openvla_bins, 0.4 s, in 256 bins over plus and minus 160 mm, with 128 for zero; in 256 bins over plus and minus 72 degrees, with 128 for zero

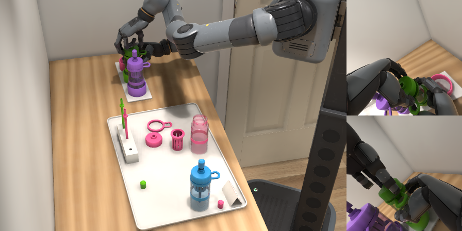R -161 -210 1965, -57 70 -44, -81 -37 46, 50, tips 16 11 124, 26 77 125, 6 78 125, -14 43 56. L -163 -256 1925, 0 77 64, 93 -23 29, 54, tips 17 -9 124, 26 -78 125, 6 -82 125, -13 -40 66. Camera 1183, 0 -77 -64

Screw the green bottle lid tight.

128 128 128 128 128 128 95 128 128 128 128 128 128 128 128 128 128 128 128 130 128 129 128 192 181 95 129 114 127 127 132 127 128 136 126 128 128 126
